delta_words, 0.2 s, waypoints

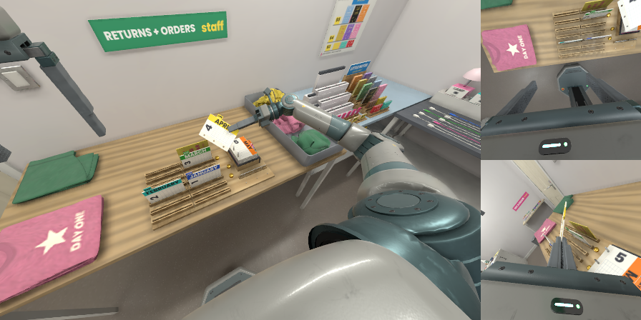R -39 424 549, -92 33 -19, 13 75 65, 2. L -325 184 210, 0 100 0, 89 0 46, 128. Base. Camera 1463, 0 75 66, 100 0 0

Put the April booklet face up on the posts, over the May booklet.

R right 20 down 20 away 10 tipnear 9 cw 8 tipleft 3 close 2 L right 0 B500500500
